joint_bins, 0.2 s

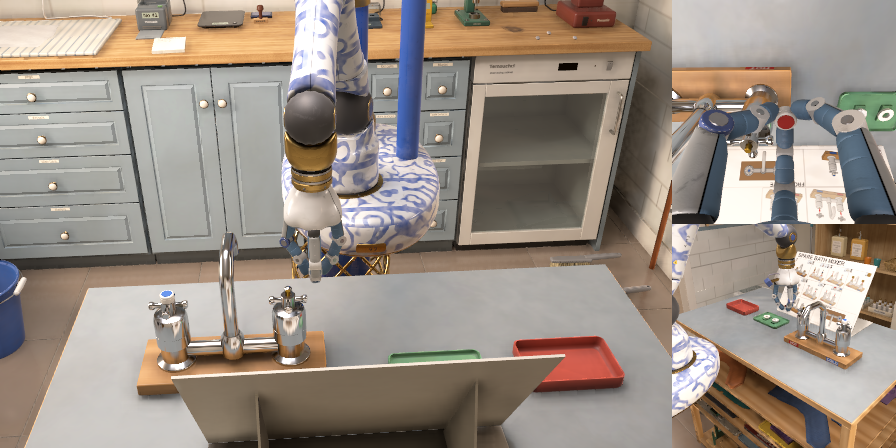R joints 19 20 10 104 -4 56 -67, 495 -82 993, 1 0 -100, 50 86 1, 14, tips 0 -14 145, 14 7 146, -12 8 145. Torso joints 531. Base. Camera 1412 -102 1616, -86 5 -51, 6 100 -1

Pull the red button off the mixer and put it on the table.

122 126 129 157 126 101 138 0 128 128 128 127 128 127 128 127 127 128 128 128 128
